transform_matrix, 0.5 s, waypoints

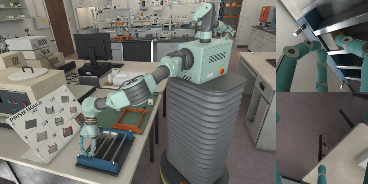R 284 -299 373, 0 0 -100, 72 70 0, 142, tips 0 -82 147, 71 41 147, -71 41 147. L 56 772 70, -28 33 -90, 58 -69 -43, 20, tips 0 34 147, 9 -5 147, -9 -5 146. Base. Camera -598 861 692, 76 -47 -44, -55 -84 -6
right matrix: -0.698 0.716 -0.001 0.284 0.716 0.698 0.000 -0.299 0.001 -0.001 -1.000 0.373; gripper: 0.142; thumb: 0.000 -0.082 0.147; index: 0.071 0.041 0.147; middle: -0.071 0.041 0.147
left matrix: 0.767 0.578 -0.281 0.056 0.642 -0.691 0.331 0.772 -0.003 -0.434 -0.901 0.070; gripper: 0.020; thumb: 0.000 0.034 0.147; index: 0.009 -0.005 0.147; middle: -0.009 -0.005 0.146
base: 0.000 0.000 0.000

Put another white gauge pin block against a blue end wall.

right matrix: -0.698 0.716 -0.002 0.284 0.716 0.698 -0.001 -0.299 0.001 -0.002 -1.000 0.373
left matrix: 0.767 0.574 -0.288 0.052 0.642 -0.688 0.339 0.777 -0.004 -0.445 -0.896 0.071; gripper: 0.021; thumb: 0.000 0.036 0.146; index: 0.009 -0.006 0.146
